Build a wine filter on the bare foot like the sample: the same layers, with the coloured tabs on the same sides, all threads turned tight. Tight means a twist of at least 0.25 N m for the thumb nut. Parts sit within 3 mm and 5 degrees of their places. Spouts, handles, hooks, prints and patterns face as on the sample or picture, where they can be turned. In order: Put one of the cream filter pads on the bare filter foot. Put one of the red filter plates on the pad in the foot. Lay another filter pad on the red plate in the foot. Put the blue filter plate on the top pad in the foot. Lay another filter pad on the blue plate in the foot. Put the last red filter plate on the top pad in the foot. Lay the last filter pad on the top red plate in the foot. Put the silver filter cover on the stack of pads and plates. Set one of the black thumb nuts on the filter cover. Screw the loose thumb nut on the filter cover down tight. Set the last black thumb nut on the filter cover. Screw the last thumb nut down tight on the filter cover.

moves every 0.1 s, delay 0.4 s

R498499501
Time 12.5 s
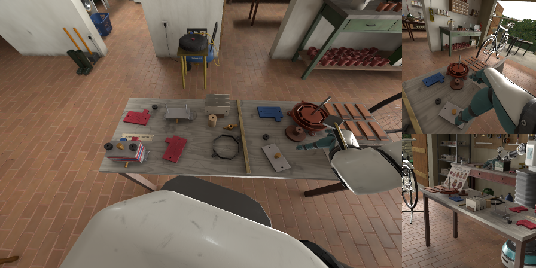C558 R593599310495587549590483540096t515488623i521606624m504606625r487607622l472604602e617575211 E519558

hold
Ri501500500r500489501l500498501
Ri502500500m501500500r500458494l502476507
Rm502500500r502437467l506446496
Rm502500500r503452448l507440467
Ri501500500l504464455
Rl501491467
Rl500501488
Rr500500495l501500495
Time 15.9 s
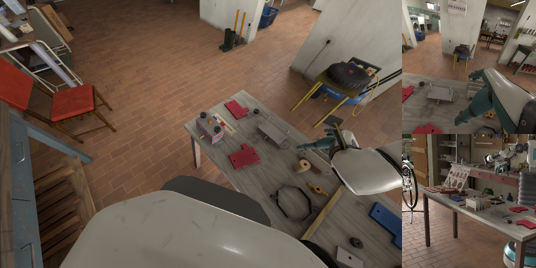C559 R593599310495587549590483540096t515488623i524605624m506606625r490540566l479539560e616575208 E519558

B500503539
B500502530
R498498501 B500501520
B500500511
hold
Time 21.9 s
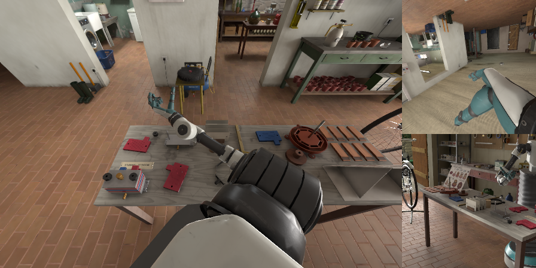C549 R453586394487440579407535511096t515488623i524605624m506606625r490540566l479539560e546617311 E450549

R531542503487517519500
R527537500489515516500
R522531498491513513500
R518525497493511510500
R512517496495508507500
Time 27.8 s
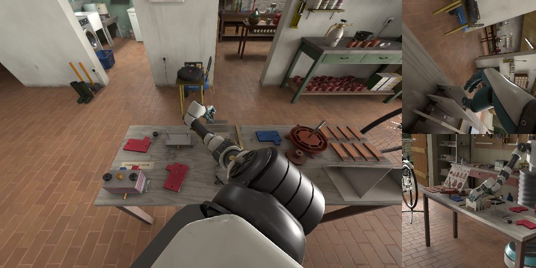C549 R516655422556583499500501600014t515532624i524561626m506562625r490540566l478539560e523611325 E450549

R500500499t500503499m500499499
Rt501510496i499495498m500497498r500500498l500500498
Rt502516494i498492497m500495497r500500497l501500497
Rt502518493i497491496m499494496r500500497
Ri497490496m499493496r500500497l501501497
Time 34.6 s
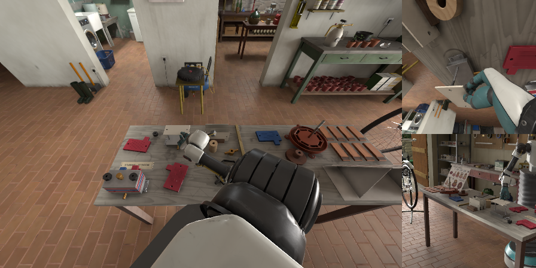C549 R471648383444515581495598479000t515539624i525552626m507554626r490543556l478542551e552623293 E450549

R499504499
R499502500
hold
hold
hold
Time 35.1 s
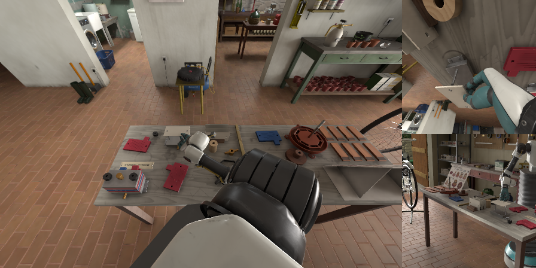C549 R471651383444515581495598479000t515539624i525552626m507554625r490543556l478542551e551623292 E450549

R499504499498500500500
R499510499496500500500
R499515500494500500500
R499515500494499500500
R499516500493499500500
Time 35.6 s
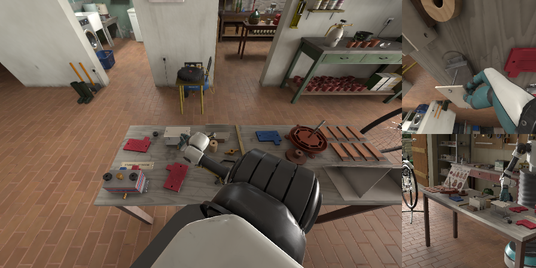C549 R471652384444515581495598479000t515539624i525552626m507554625r490543556l478542551e551623292 E450549

R499515500494500501500t505517494
R499513500494500500500
R499510500495500500500
R499505500
hold
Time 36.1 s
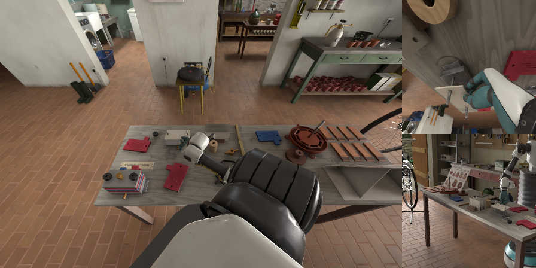C549 R471659384443522579495595470000t515539624i525551626m507554625r490543556l478542551e550623294 E450549

R499499499
hold
hold
Rt503509497i498495498m499496498
Rt499500500i500499500m500499500
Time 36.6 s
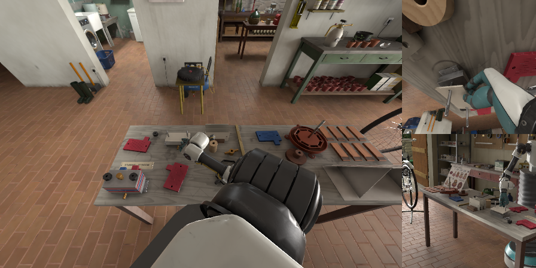C549 R471663384443527578495593464000t516539624i525552626m507554625r490543556l478542551e549623295 E450549

Rt500498500i500502500m500502500
Rt500496500i500504500m500505500
hold
Rt500499500
Rt500501500i500504500r500499502l500499501
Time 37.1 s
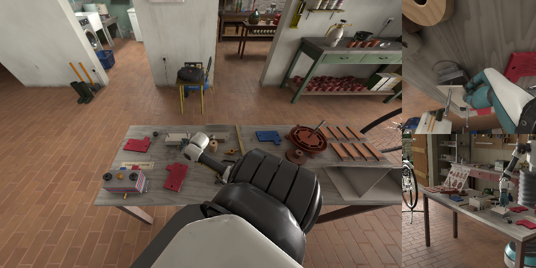C549 R470663384443527578495593464001t515537625i525553626m507554626r490543556l478542551e549623295 E450549

Rt500501500i499502500r500498503
R499500498m500499500r500497504l501497503
R500501494r500498503l501498503
R500503492r500500502
R499504491r500500502l500500502
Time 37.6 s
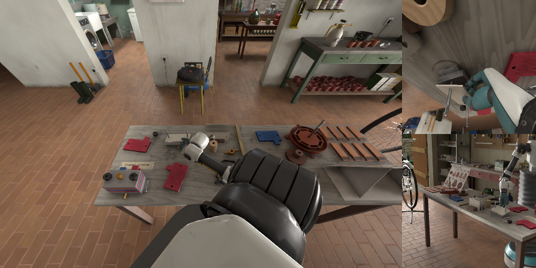C549 R470663384443527578495593464009t515535625i525558626m507559626r490542557l478541552e549623295 E450549

R499505491i500500499r500500502
R499505491r500500502l500500502
R500503491
R499500491m499500500r500500502l501500502
R500499493
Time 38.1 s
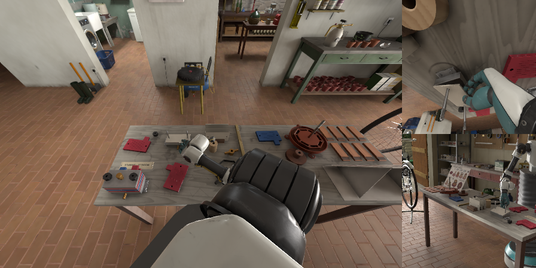C549 R470665381443527578495593464008t515535625i524558626m507558626r490540562l479539556e549624293 E450549

Rr500500502
Rl500500501
hold
hold
R499495494498503501500
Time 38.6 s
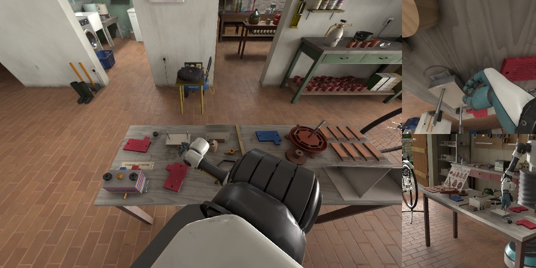C549 R471666378443526578495593465008t515535625i524558625m506558626r490540565l479539558e549625289 E450549

R498492487494506503500
R497488481488512506500
R497485479482518508500
R496483479478523509500
R496483478477525509500
R497486477477526509500
R498488475477526508500t500494500i500506500m500506500
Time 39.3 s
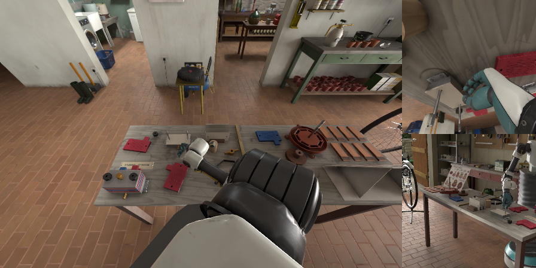C549 R471664374448530580489590458008t515535625i524558625m506558626r490540566l479539559e549625287 E450549

R498492473477527508500t500482500i500518500m500518500
R497495471478528508500t500472500i499525501m500526500
R496501470479529508500t500465500i500534500m500529501
R494503471481529509500t500471498i500530498m500531499
R493504472481530510500t500481498m500521499
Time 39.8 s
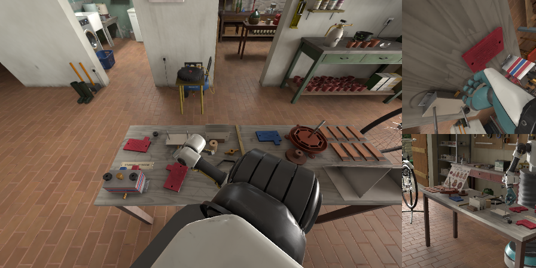C549 R471659363474554580456567440011t515534625i524560625m506560626r490540566l479539559e547626287 E450549

R492505473482530510500
R492505476482530510500i500502500
R491506478482529510500
R491505481481529511500
R492506482481529511500
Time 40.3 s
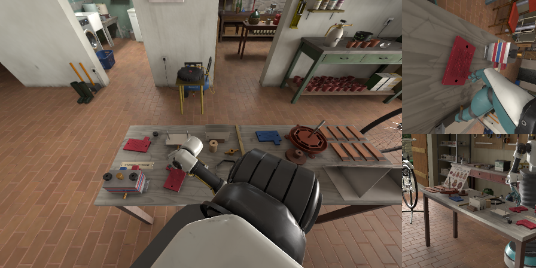C549 R470660349499577564422539451096t515491624i524604624m506604626r490540566l479539559e542629279 E450549

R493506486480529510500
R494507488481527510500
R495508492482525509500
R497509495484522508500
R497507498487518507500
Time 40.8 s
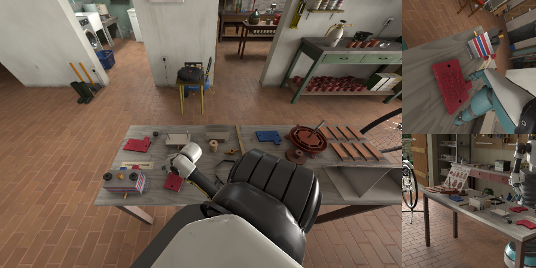C549 R467663338508593535402514487096t515488623i524606624m506606625r490540566l479539559e539630272 E450549

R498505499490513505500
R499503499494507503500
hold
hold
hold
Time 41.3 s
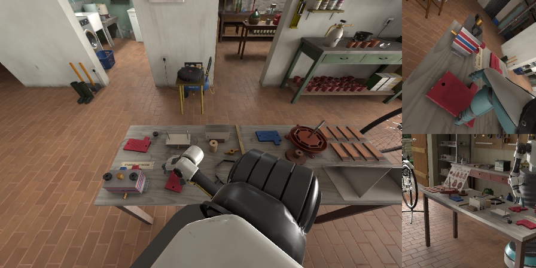C549 R465667334503600507402502521096t515488623i524606624m506606625r490540566l479539559e542629272 E450549

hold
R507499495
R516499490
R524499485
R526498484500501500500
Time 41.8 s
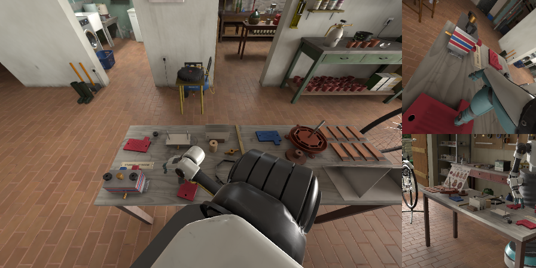C549 R465669334500600500404500529096t515488623i524606624m506606625r490540566l479539559e544629273 E450549

R523499486
R517499490
R509499494
hold
hold
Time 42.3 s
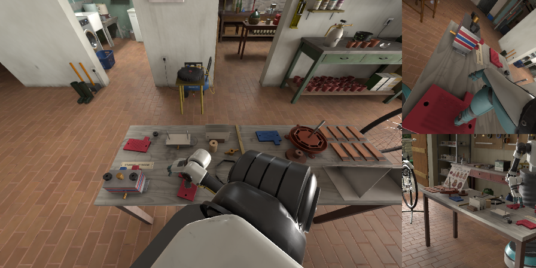C549 R472669329500600500404500530096t515488623i524606624m506606625r490540566l479539559e554625270 E450549

hold
hold
hold
R498500500
hold
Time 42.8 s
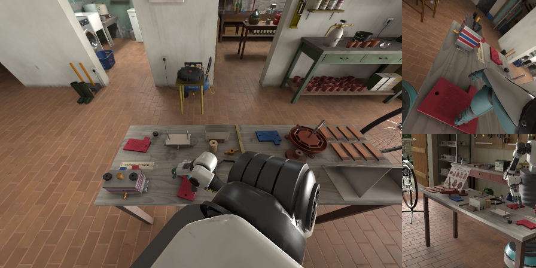C549 R477669326500600500405500530096t515488623i524606624m506606625r490540566l479539559e561622269 E450549

hold
R499499500
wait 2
R506499496
R512499492
R516499490500499500500
R513499491
R508499494
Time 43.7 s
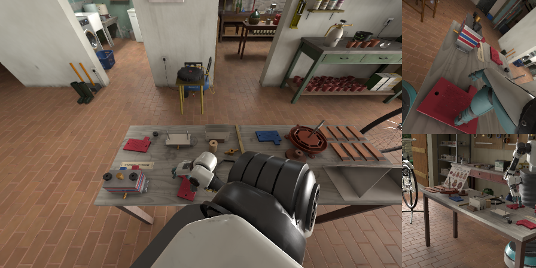C549 R477669327500600500405500530096t515488623i524606624m506606625r490540566l479539559e560622269 E450549

hold
hold
hold
R498501499
R498503499
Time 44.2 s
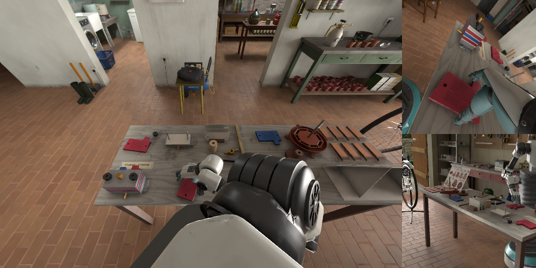C549 R483669323499600500404499529096t515488623i524606624m506606625r490540566l479539559e568617269 E450549

R498505499
R498505500
R498506500
R498505500
R498506500t500504501i500498501m500498500
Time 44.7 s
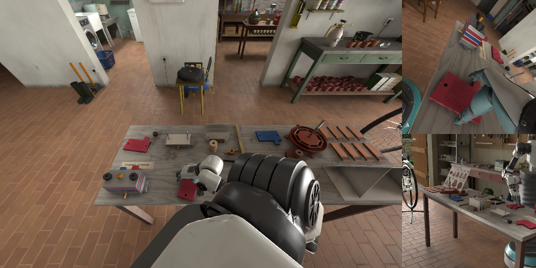C549 R483670323500600500404500529096t515488623i524606624m506606625r490540566l479539559e568617268 E450549

R498505500t500515504i499493503m500492501r500500498l500501499
R498505499t500508501i500496501m500495500r500500501l500501500
R498503499i500496500m500496500r500500501l500500501
R499502500500500499500t500495499i500500499m500497499
R499502500m500496500
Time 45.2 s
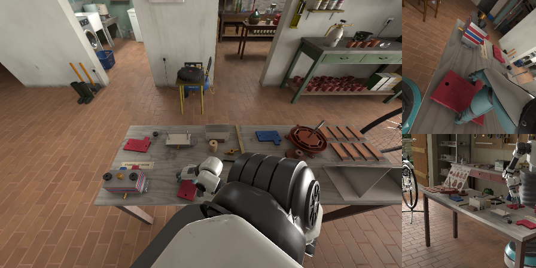C549 R483673323500600500404500529096t515490624i524605625m506605625r490540566l479539559e567618267 E450549

R499502500m500495500
Ri500508498m500495500
R499501500m500495500
Rm500495500
Rm500495500
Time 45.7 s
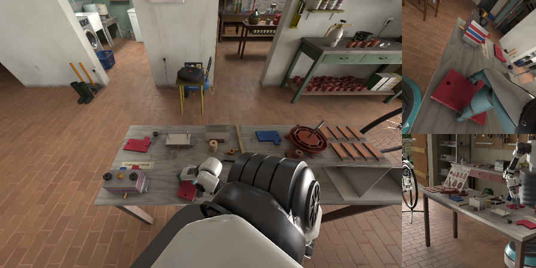C549 R483674323500600500404500529089t515493625i523596627m506597625r490540566l478539560e566619266 E450549

Rt500502501m500499500
Rt500516503i500494502m500494500r500500498l501500499
Rt501530503i500487503m500488498r500500497l501500497
R499498500t501537501i499483503m500482497
R499496500t500532501i499487502m500478497r500500497l501500497
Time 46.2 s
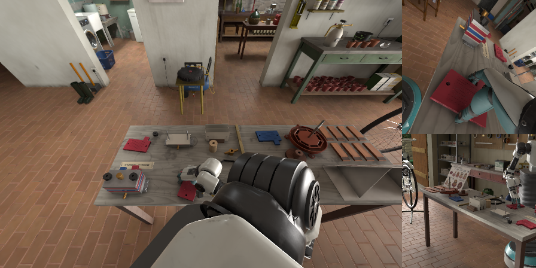C549 R483675323500600500404500529091t515491624i523603625m506590625r490540566l478539560e565619266 E450549

R498490500502501501500t499531500m500476496r500500497
R498483502504503503500r500500497l501500498
R496477509510507506500r500500497l500500498
R493474518514511509500l500500498
R489474527517515511500i500490501r500501497l500501498
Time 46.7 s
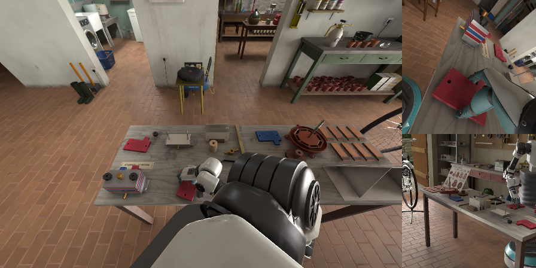C549 R483674323500600500404500529080t516499626i523595627m506593625r490540562l479539556e565619266 E450549

R486474535517517512500
R485475540515519512500
R485475542513520512500m500477497r499501499l500501499
R485475543509522512500
R485475544506523512500
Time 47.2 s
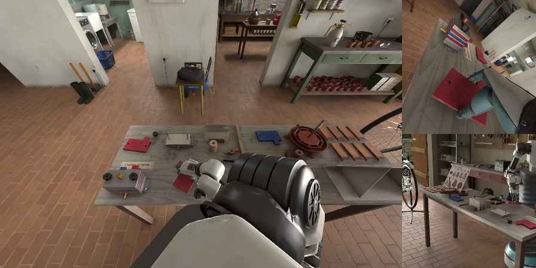C549 R480665330491598516410485540080t516498626i523594627m506593625r491540559l479539553e566618261 E450549

R485475545502524512500r500501499l500501499
R485476546498525511500
R485477548494525509500
R485478549491524507500
R485481550488523504500
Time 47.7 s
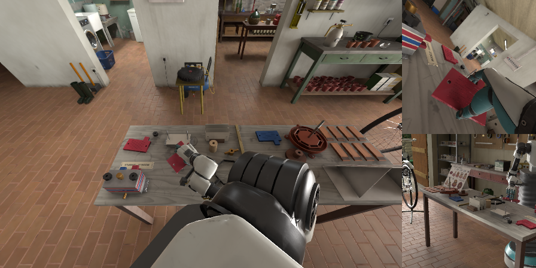C549 R474653350482591538432460562080t516498626i523594627m506593625r490541557l479541552e557623263 E450549

R484483551485522502500
R484488551482520499500
R485492548480518497500
R487498541480516495500
R489501533482513494500t498531501r500501499
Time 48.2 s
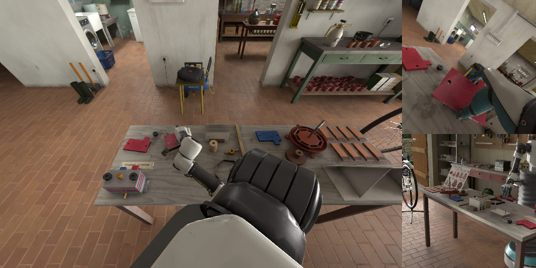C549 R467643374485593534471463588080t516498626i523594627m506593625r490542556l478542551e540629280 E450549

R493504521486510494500
R496505511490507496500
R499504503494504497500
R500500500498501499500
R500498498t501531500
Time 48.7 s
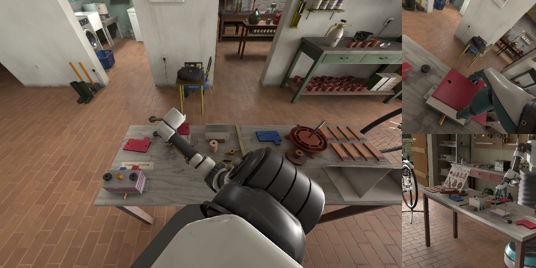C549 R462642393496600506495493600080t515498626i523594627m506592625r490543556l478542551e516623306 E450549

hold
hold
hold
hold
R501498498
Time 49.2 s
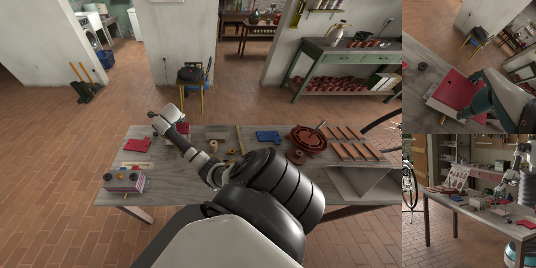C549 R461644395499600499499501600080t514498626i523594627m506592625r490543556l478542551e510620310 E450549

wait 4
R500499497t502531501
R501501496501500499500
R501503496
R500503497
R500504498
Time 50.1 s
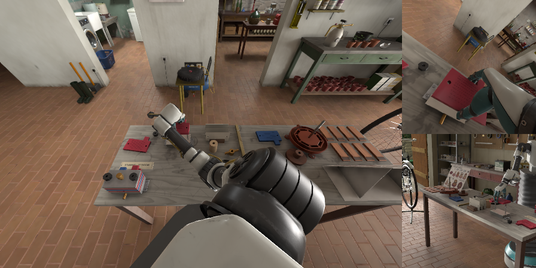C549 R461644395499600499499500600080t514498625i523594627m506592625r490543556l478542551e510620310 E450549

R500504498
R500504499
R500504499
R500505499
R500505498t499531500
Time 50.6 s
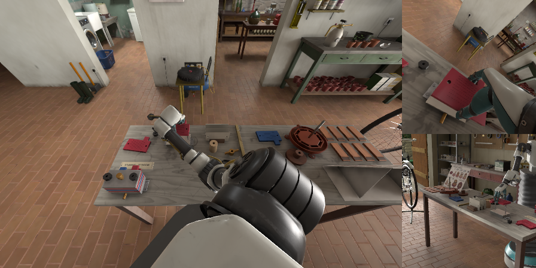C549 R462646394500600500499500600080t516498626i523594627m506592625r490543556l478542551e510621309 E450549

R500504498
R500504499
R500504499
R500505499
R500504498
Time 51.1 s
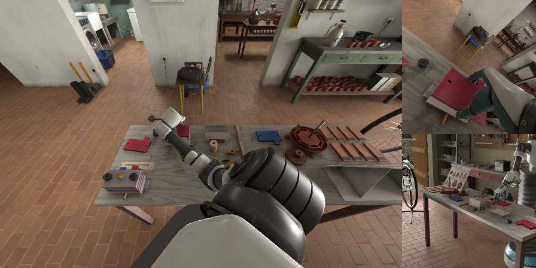C549 R462649394500600500499500600080t516498626i523594627m506592625r490543556l478542551e511622308 E450549

R500505498
R500504499
R500505499
R500504499
R500505498
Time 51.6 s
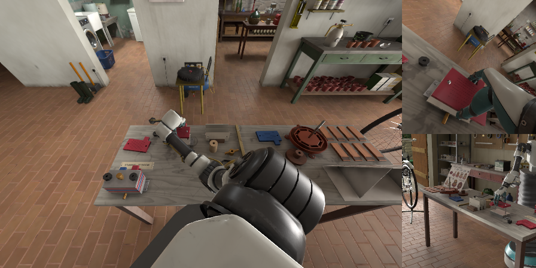C549 R462652394500600500499500600080t516498625i523594627m506592625r490543556l478542551e511622307 E450549

R500504499
R500505499
R500504499
R500505498
R500504498
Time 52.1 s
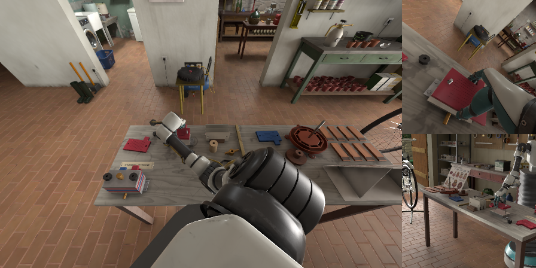C549 R462655394500600500499500600080t515498625i523594627m506592625r490543556l478542551e511622307 E450549

R500505499
R500504499t500530501
R500505499
R500504499
R500504499
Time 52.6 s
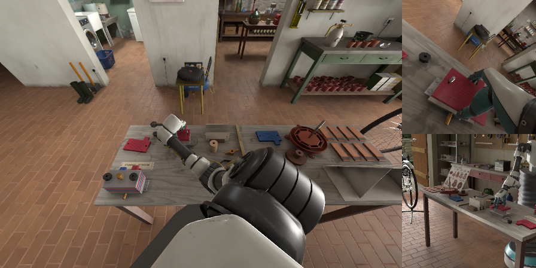C549 R462658394500600500499500600080t515498625i523594627m506592625r490543556l478542551e511623306 E450549

R500504499
R500505498
R500505498
R500504499
R500504499
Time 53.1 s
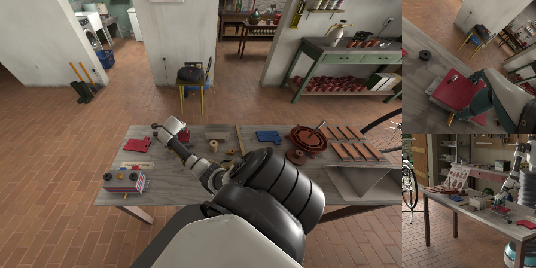C549 R462661394500600500499500600080t515498625i523593627m506592625r490543556l478542551e511623305 E450549

R500504499
R500504499
R500504499
R500502499
hold
